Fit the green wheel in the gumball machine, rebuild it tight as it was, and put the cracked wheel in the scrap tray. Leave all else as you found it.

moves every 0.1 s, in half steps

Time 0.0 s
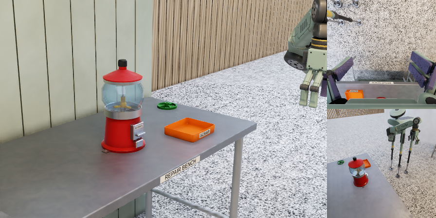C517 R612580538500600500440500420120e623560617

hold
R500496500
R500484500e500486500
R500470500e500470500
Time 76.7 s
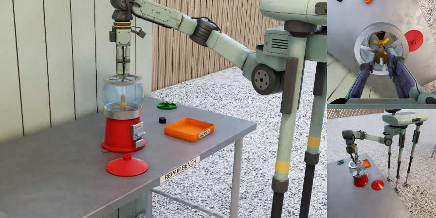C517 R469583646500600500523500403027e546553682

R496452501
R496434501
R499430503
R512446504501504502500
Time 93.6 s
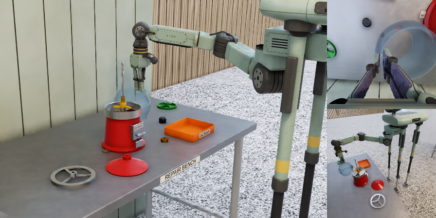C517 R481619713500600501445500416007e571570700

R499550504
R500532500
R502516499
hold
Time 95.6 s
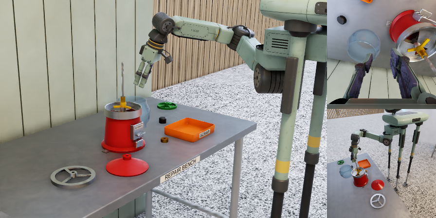C517 R486600670466593513466500406042e586561703

R496466387507484527500
R485474397505486526500
R468488416503488520500
R457504443503492514500
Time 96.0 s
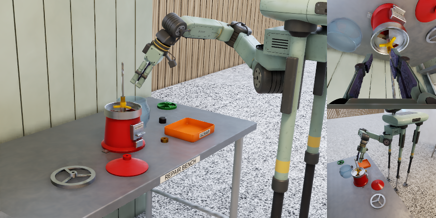C517 R484594650449585513475500403042e581557701

R455522469501496510500
R461538492
R461548505
R465550508
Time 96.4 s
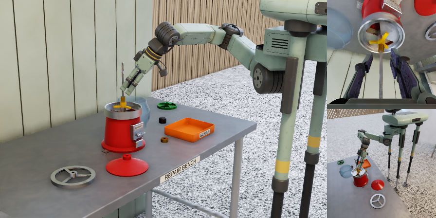C517 R474601645444582513477500403042e573560699

R472542505
R481528507500500500460
R491514503500500500460
R498506501500500500460
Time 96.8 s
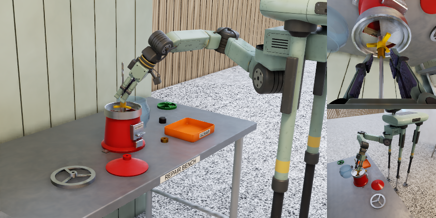C517 R469608646444582513478500403037e570563699

R500500500501500502463
hold
R500500500500500500500
hold
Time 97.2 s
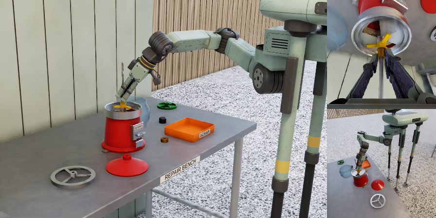C517 R469608646444582513478500403016e570563699

hold
hold
hold
hold
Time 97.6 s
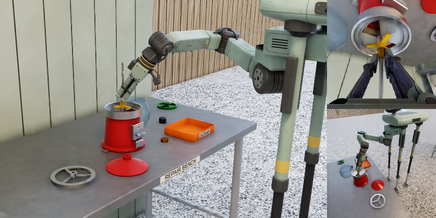C517 R469608646444582513478500403016e570563699

hold
R500480500
R500454500e499486496
R500430500
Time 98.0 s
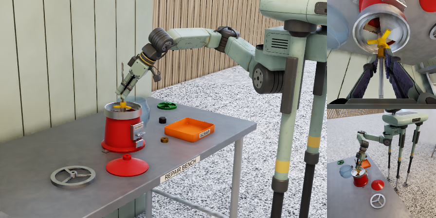C517 R469603646444582513478500403016e570562699

R500416500
R500408500
R500406500
R498408501
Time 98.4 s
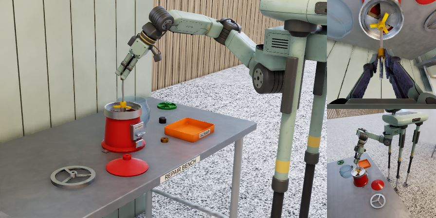C517 R469586646444582513478500403016e570553696

R498412501
R500424500e489480487
R499440496e473504490
R489462487500506500500e465502485
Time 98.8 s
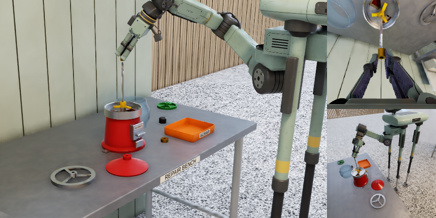C517 R469568646444582513478500402016e568548693

R478488474500512500500
R468518456501518502500
R461546444501524502500e446472455
R460574440500530500500e440478451
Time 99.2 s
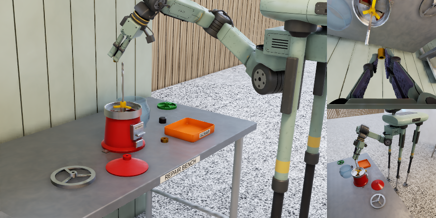C517 R463570637446582520465500406016e558544686

R465592442500534500500e433494449
R471604449500536500500e429510449
R478608455500536500500e430524450
R480608456498534501500e430534450
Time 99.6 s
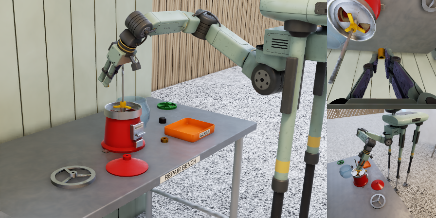C517 R456592626454582534441500419016e542546674

R481610458498534501500e430542446
R484612459500536500500e431552442
R484614459500536500500
R484610461500534500500
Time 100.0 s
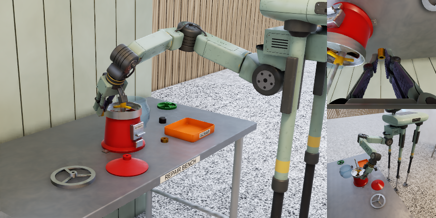C517 R452616617464582545422500437016e527556662

R485612463500532500500
R486606467499528503500
R490600472498522501500
R494584483500514500500
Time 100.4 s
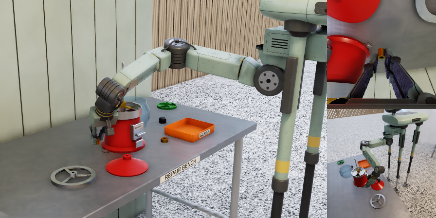C517 R449639609475582552410500456016e517570649

R497568491500508500500
R499550496
R499534498
R500518500
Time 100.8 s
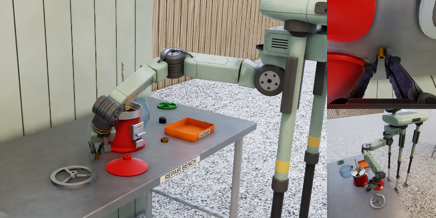C517 R448651608477582553409500460016e515577645

hold
hold
R500502500498500501526
R502498499
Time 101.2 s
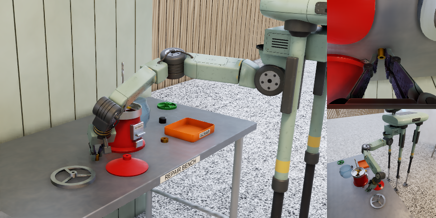C517 R448652608477582552409500459017e515577645

R507482489
R511460477
R518442473500498500500
R524428479500496500500e507464508
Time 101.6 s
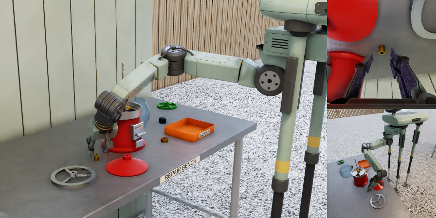C517 R451644604476582552409499459042e515573645

R535412498499490498500e517456530
R547396520499482498500
R554394538502478499500
R554396551502478499500
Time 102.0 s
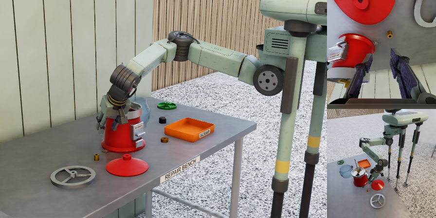C517 R460623607470582549415499448042e522560656

R554404564501476497500
R554412576499474498500
R549426587500472500500e598468597
R543440591502474499500
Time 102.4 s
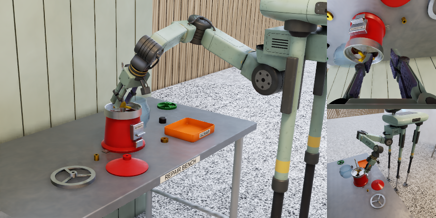C517 R472604622461582542427499432042e541549675

R531460589502476499500
R516482577501482497500
R500512559499488498500
R483536542500494500500
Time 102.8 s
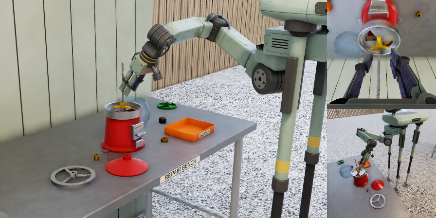C517 R476600639456582536437500422042e558550689

R473550533
R471554527
R475546519
R483532512500500500460
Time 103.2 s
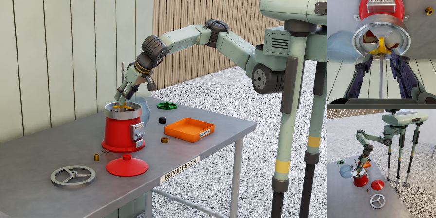C517 R471610644455582535438500422042e557555691

R492514507500500500460
R496504501500500500460
hold
hold
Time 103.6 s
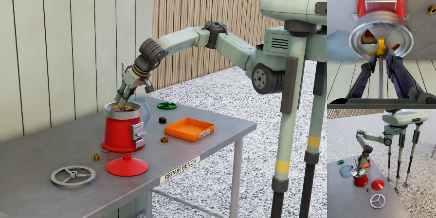C517 R469613646455582536438500422022e557556691

hold
hold
hold
hold
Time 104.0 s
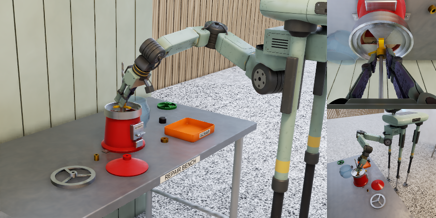C517 R469613646455582536438500422021e557556691

hold
R502478499e502496499
R502450499e506484498
R500426500e509470495
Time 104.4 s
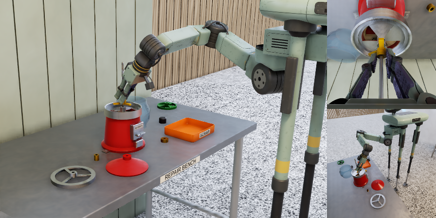C517 R469609646455582536438500422021e557555691

R500410500e509462490
R500400500
R500400500
R500400500e505464485
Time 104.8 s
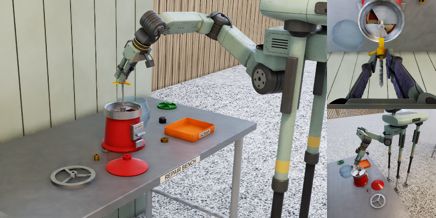C517 R469587646455582535438500422021e560546688

R500402500e490488489
R500414500e485494488
R502430499
R517442494503504501500
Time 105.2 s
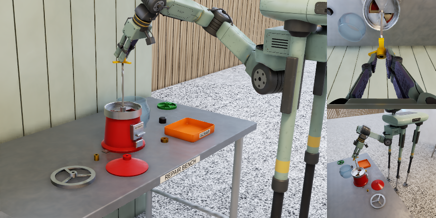C517 R469568646456582535438500422021e558542685

R538460487501508502500
R563488480500516500500
R582516473499520498500
R585550470499524498500
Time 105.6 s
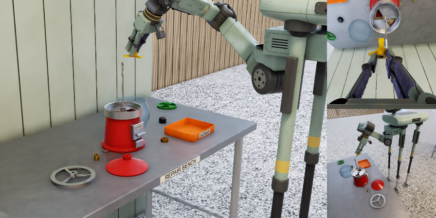C517 R482564641458582540430499428021e562537685

R575582474499528498500e499508504
R562604478499528498500e486518503
R552616480499526498500e479522501
R548620481499526498500e471522497
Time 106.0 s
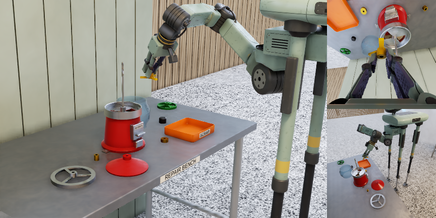C517 R497585636467582548417500444021e561540685

R545618484497526499500e466524493
R541618484497526499500e464518489
R539620484497524499500e459518480
R535618486500524500500e451532481
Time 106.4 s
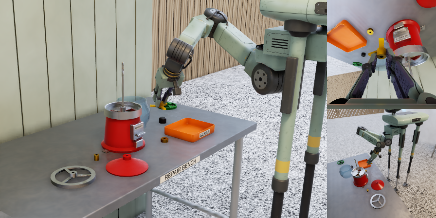C517 R506611632478582553408500461021e552544683

R531622487500524500500e443550482
R525620487497520499500e445562483
R519612489497516499500e452564485
R514596493498512501500
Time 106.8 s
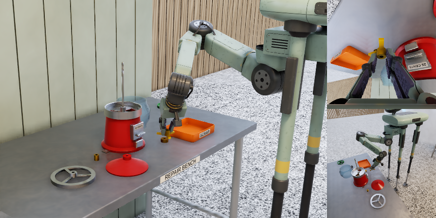C517 R511637630486582556403500476021e540557678

R509578495e471536485
R503554497498502501500e482514485
R499538498e488514491
R500520500
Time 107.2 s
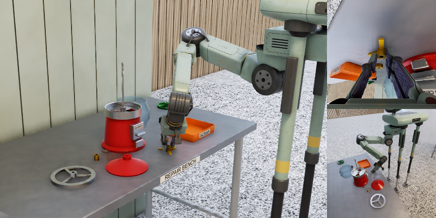C517 R512651629488582556402500479021e535563675

hold
R500502500
hold
R500500500500500500500
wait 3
R500500500500500500521
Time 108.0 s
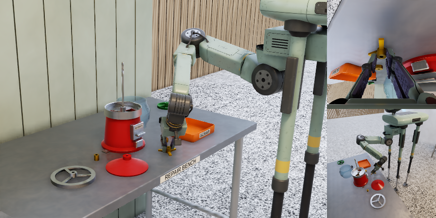C517 R512651629488582556402500479021e535563675

hold
hold
hold
hold
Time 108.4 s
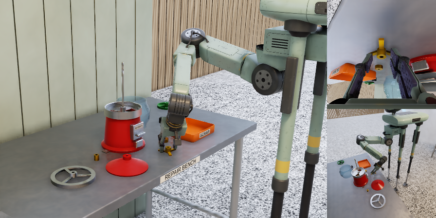C517 R512651629488582556402500479042e535563675

hold
hold
R501488491
R506472481
R506458475500498500500
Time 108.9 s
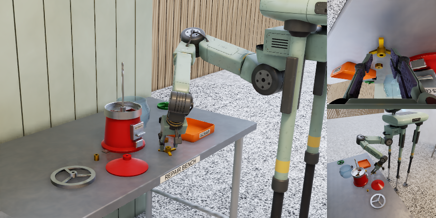C517 R513648627488582556402500479042e535561674

R505452477497496499497
R496438495493486498500
R485424518488474496491
R478414540482464491500e611458580
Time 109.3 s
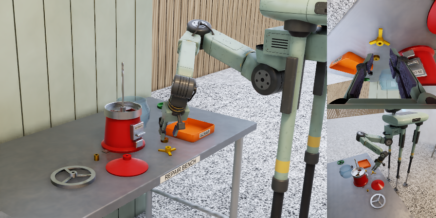C517 R512635626483585550405500468036e542553679

R470412555478456491491e638478591
R464414568477450489500e644498583
R460416573480448486495e625516566
R448426575481448481500
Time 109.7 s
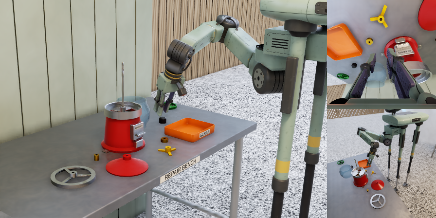C517 R505616639477593528422500437025e571552696

R438442577480450479500
R427458576482450479500
R418472575486450479500
R414488564488454479500
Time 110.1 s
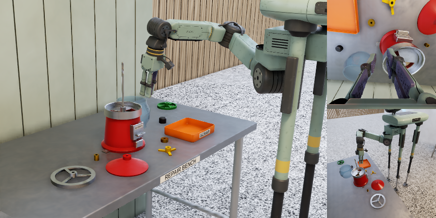C517 R490605656486599507451500413025e574558699

R412498552490458478500
R425514528496466482500
R442530510499476490500
R464542500500486494500
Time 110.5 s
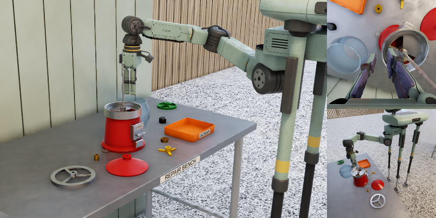C517 R474608663499600499475499403025e559562694

R485550499501494497500
R497546499
R500534500501500502475
R501520502
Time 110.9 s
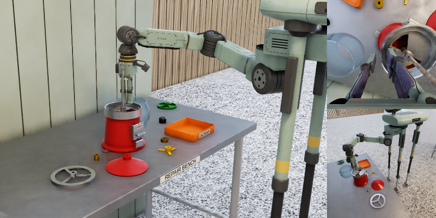C517 R472617663500600500478500402024e557567693

R500510500
hold
hold
hold
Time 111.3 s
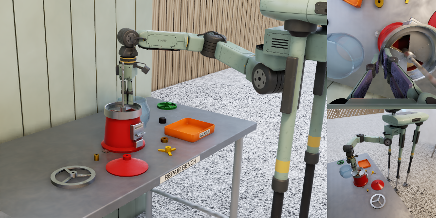C517 R472618663500600500478500402008e557567694

hold
hold
hold
hold
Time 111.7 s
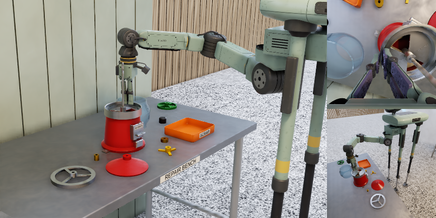C517 R472618663500600500478500402007e557567694

R500476500
R500450500
R500424500
R500408500
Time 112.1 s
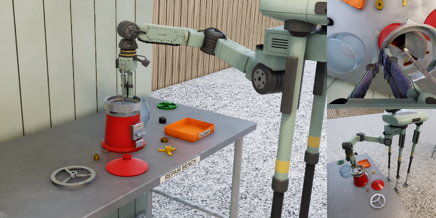C517 R472609663500600500478500402007e557562692

R500400500
R499398498
R499402498
R500402500
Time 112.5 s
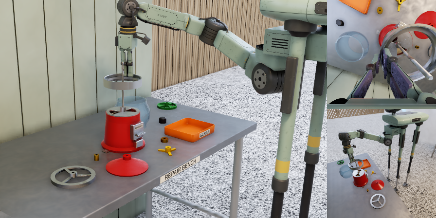C517 R472587663500600500478500402007e555552688

R500402500
R500406500
R498422501500502500500
R492438503501506502500
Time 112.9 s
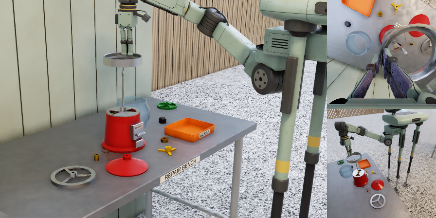C517 R472567663500600500477500403007e553543682

R470454512501518502500
R447466523501532502500
R428492530500546500500
R421518534501554502500
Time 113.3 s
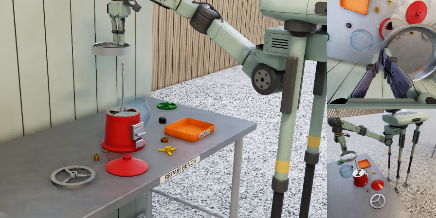C517 R462560667500600500456500410007e543539671

R430554531501554502500
R445582526501550502500
R457606522501548502500
R467620516501546502500
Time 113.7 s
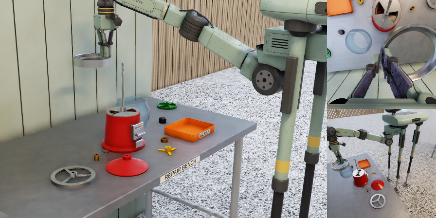C517 R450576673500600500425500434007e534547666

R475624513500544500500
R478624510498540501500
R480624509498538501500
R480624509499538503500
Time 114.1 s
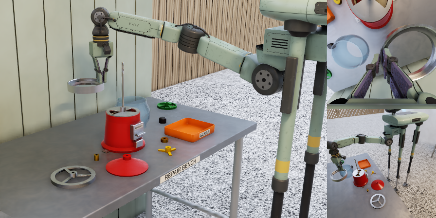C517 R445603675501600500408501460007e533560672

R480626509499538503500
R482620509499536503500
R485618505500532500500
R487610505501526502500
